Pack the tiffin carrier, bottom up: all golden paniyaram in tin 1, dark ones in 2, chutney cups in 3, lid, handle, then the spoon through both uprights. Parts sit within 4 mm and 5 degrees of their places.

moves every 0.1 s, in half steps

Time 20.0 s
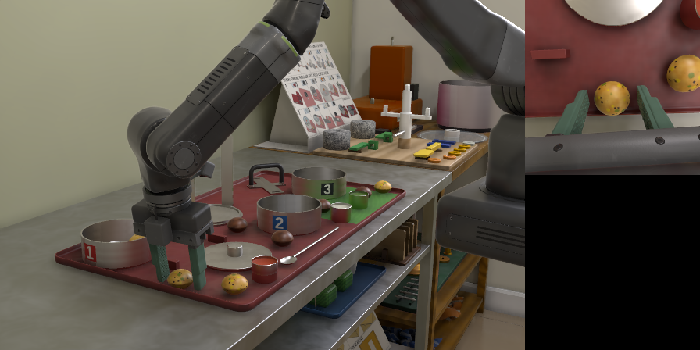C514 R474599475508598515588500453056e530471472

hold
hold
R502496499500500500483
hold
R503498500
hold
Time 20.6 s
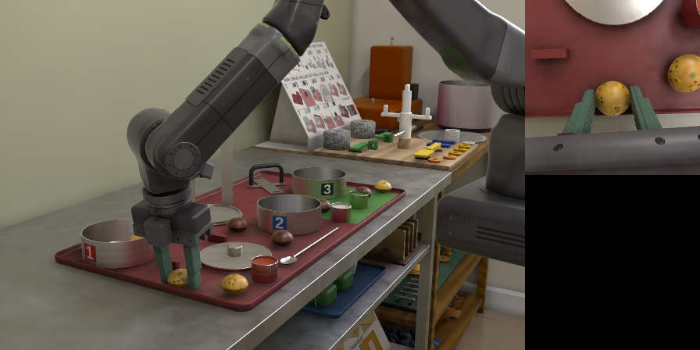C514 R474599475508598515588500453039e530471472

R501498502500500500497
R501498502500500500490
hold
R503500500500500500506
hold
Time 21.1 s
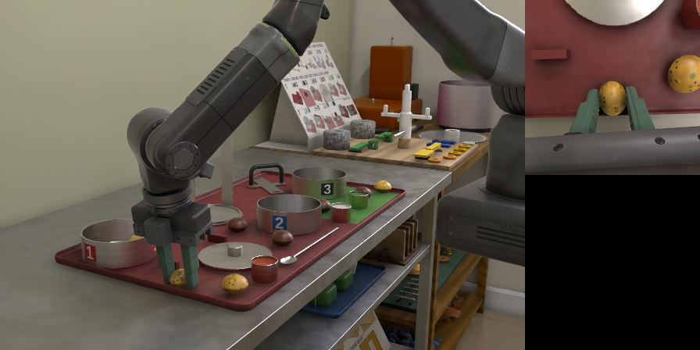C514 R474599475508598515588500453030e530471472

hold
hold
hold
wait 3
R501498502498500501497
hold
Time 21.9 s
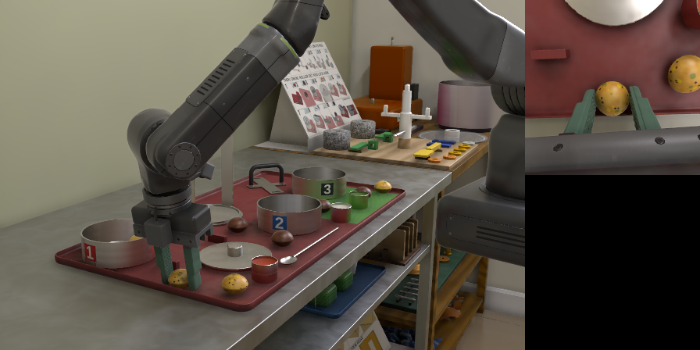C514 R474599475508599515588500453038e530471472

hold
R502498499
hold
hold
hold
R503484500
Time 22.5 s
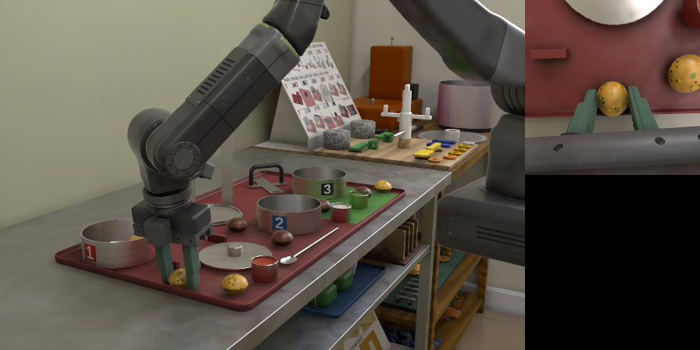C514 R474599475508599515588500453035e530471472

R501470502500496500500
R497452505501486502500
R490442513501474502500
R478436527500466500500
R465442543502462499500
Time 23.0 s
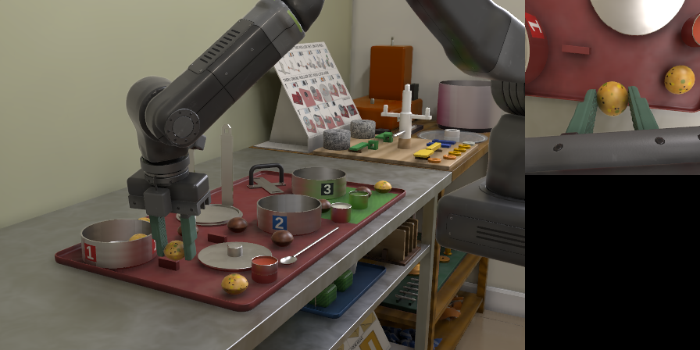C514 R473588477505599516594501466035e534464475

R455454555500462500500
R447464561500462500500
R444474564500462500500
R444480567500462500500
R442484568500462500500
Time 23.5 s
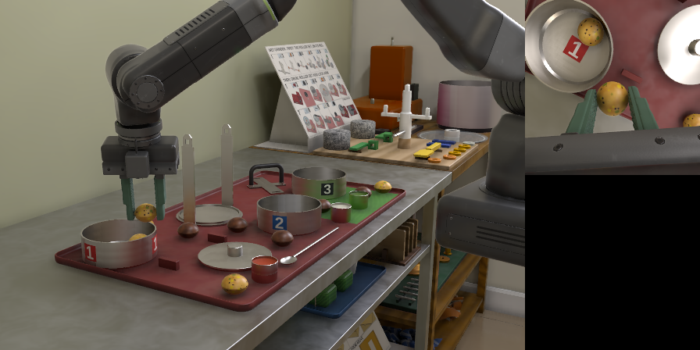C514 R457578494499599517600500505035e531464485

R444488567500462500500
R448496563501462502500
R452504557501462502500
R459518548500460500500
R467530539500462500500
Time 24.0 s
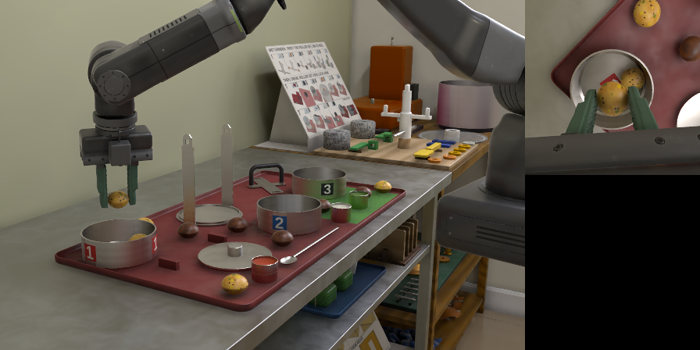C514 R443578510493599516591500540035e525471495

R480544523501468502500
R489554512501476502500
R495560507500486500500
R498558507
R500544506
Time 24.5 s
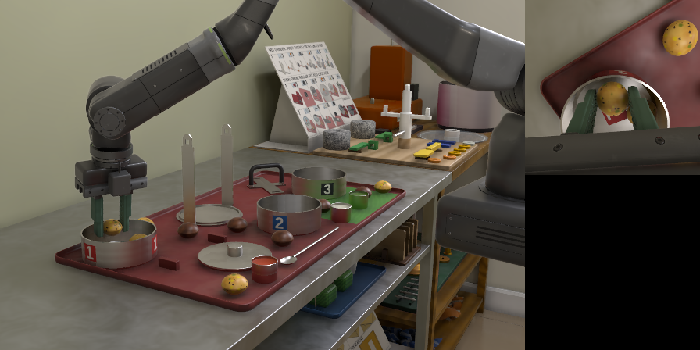C514 R439593514491599514582499557035e519482497

R501528502500500503507
R503514500
hold
hold
hold
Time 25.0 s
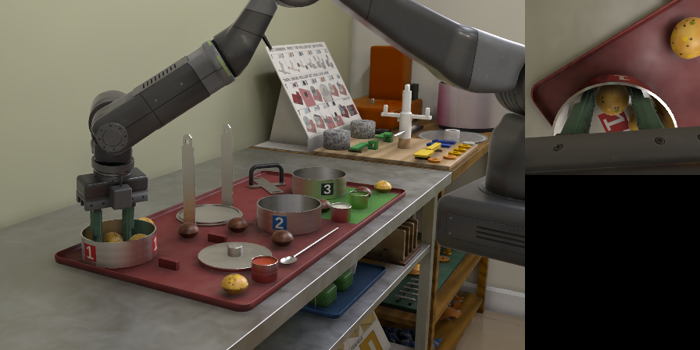C514 R439598515490598514582500557042e518484497

hold
R502486499
R503470500
R503450500500498500500
R503440503500492500514
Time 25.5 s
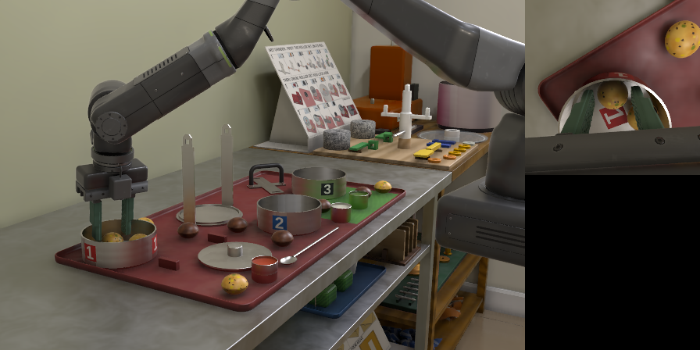C514 R439592515490598514582500557042e520480497

R504444507500480500500
R507456515500470500500
R511466525500464500500
R515472532500464500500
R517482535500464500500
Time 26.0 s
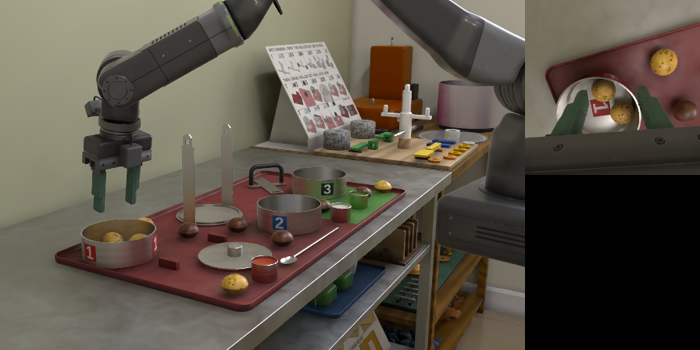C514 R441581520486598511564500577056e524471501

R517490538500464500500
R520500541500462500500
R520504541500462500500
R519506541500464500500
R518508540500464500500
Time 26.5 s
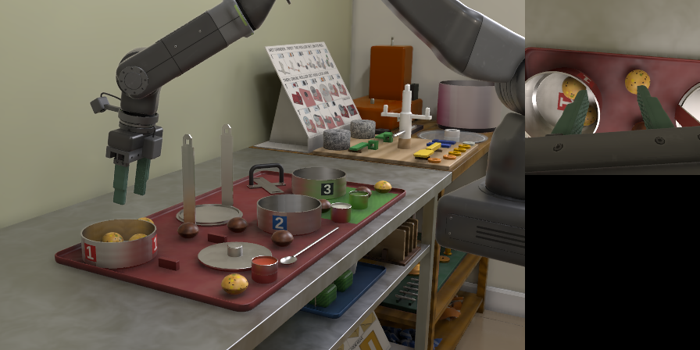C514 R445581530483598506533500594056e527467509

R518508537500466500500
R516506534500470500500
R512504524500480500500
R509502516502488499500
hold
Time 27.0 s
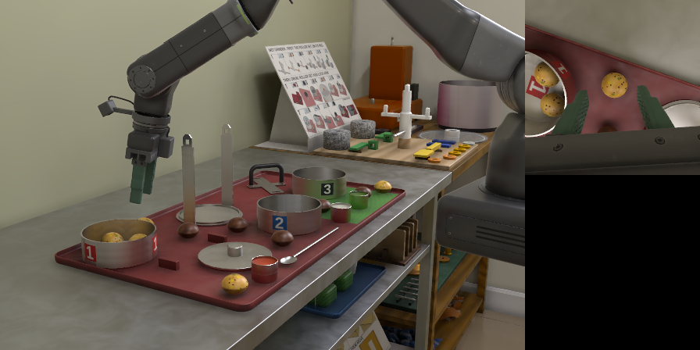C514 R448583538483599502510500599056e527467514

R503498500500498500500
R503498500
hold
R503500500
R503506500
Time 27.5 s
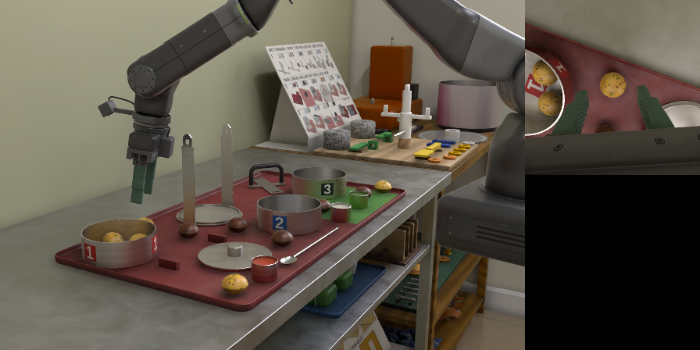C514 R448583538483599502510500600056e527467515

R503514500
R503530500
R503546500
R501552502
R501548502
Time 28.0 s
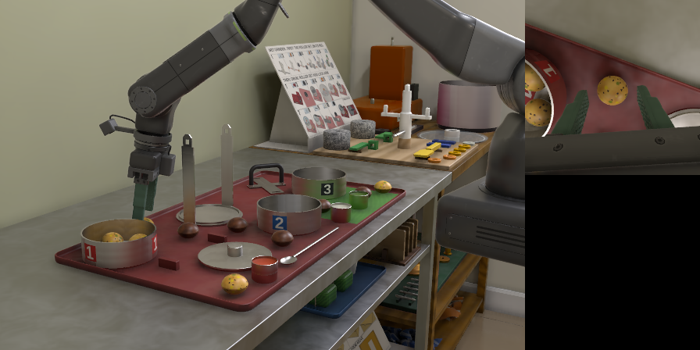C514 R448593538483599502510500600056e524473515

R502536499
R502522499
R503508500
hold
hold
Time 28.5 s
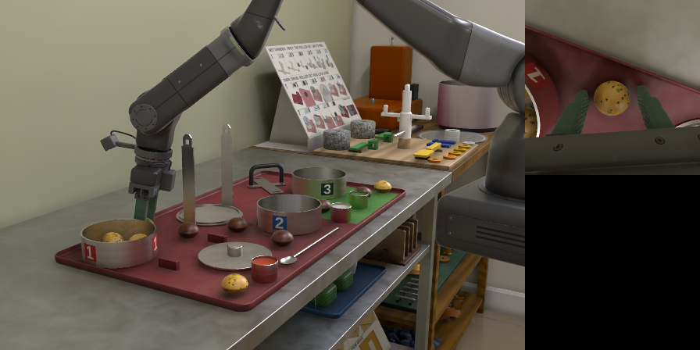C514 R448599538483599502510500600056e522477515

R502498499500500500482
hold
hold
R501496502
hold
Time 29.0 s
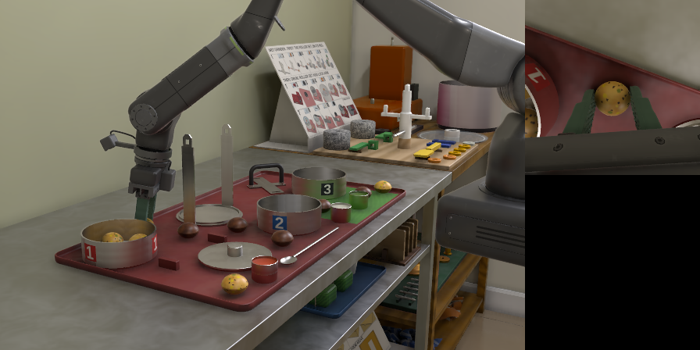C514 R448599538483599502510500600039e521477515

hold
R503498500
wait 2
R503486500
R502470499501498502500
R499452490501488502500
